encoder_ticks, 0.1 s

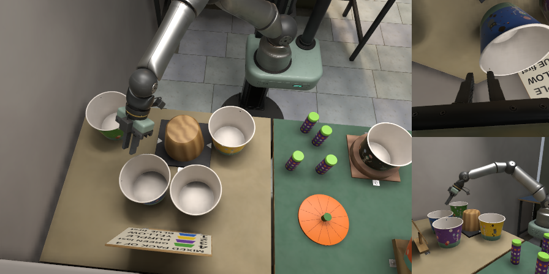R joints -103 -47 -127 77 -40 39 15, 574 -491 176, 53 -25 -81, 56 82 11, 22. Torso joints 453. Base. Camera 925 -237 1011, -44 -2 -90, -8 100 2
871,1514,605,2923,1591,2487,2223,22,453,0,0,2048

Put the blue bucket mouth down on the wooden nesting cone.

871,1529,589,2948,1581,2437,2266,22,453,0,0,2048
